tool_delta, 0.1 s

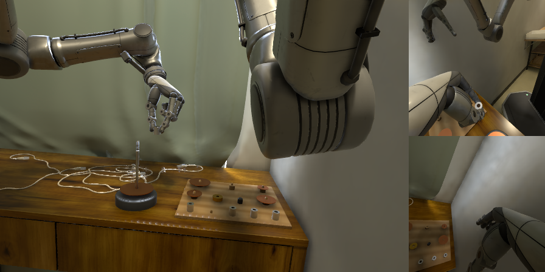R 180 -47 567, 0 100 0, 69 0 73, 104, tips 9 -10 133, 25 112 135, 7 113 135, -11 113 131. L -112 104 646, -14 93 -33, -90 2 44, 4, tips 16 -35 134, 17 -63 135, 7 -48 68, -11 -46 61. Camera 323, 1 18 98, 100 -7 0

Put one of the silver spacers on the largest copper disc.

R500500500500500500500 L509540504500501500496t501487496i502512496m500500500r500500500
